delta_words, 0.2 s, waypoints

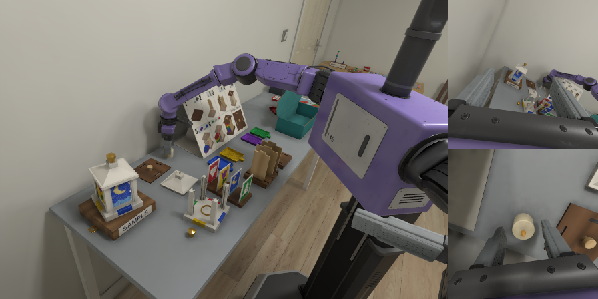R -176 648 997, 0 100 0, 2 0 -100, 60. L 145 217 154, -79 13 60, 52 -38 76, 94. Base. Camera 694, 6 53 84, 99 -11 0

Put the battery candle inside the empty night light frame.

R down 19 tipaway 0 L right 0 B500500500
